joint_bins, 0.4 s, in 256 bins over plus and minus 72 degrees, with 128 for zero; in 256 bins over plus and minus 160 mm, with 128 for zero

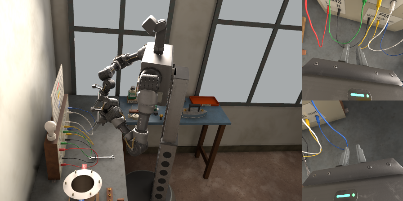R joints 53 30 -82 112 -71 -57 141, 469 -142 181, 44 11 -89, 24 -97 -1, 22. L joints -2 16 -27 135 -18 -108 60, 384 198 241, 44 11 -89, 24 -97 0, 22. Torso joints 941. Base. Camera 25 1517 1317, 2 -85 -52, -99 -9 12

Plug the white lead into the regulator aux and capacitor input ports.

done
